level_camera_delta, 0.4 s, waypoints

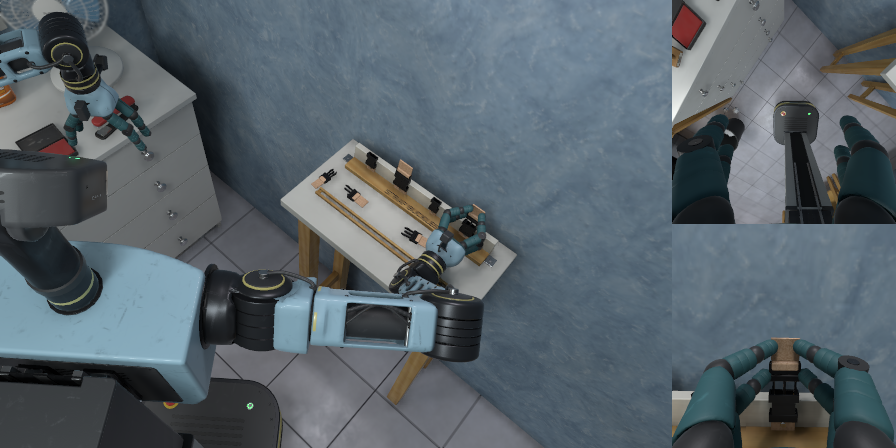R 349 928 606, 66 -14 74, 74 -3 -67, 15, tips 19 -14 128, 19 17 129, -19 23 131, -19 -22 131. L -404 775 673, 0 100 0, 100 0 -5, 112, tips 19 66 131, 19 -66 131, -19 -66 131, -19 66 131. Base. Camera 1043, 4 85 53, 100 -5 0

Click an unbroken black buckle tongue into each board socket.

R500511499500500500485t500523487i500466479m500456472r500543473 L500500501500500500500 B500500500
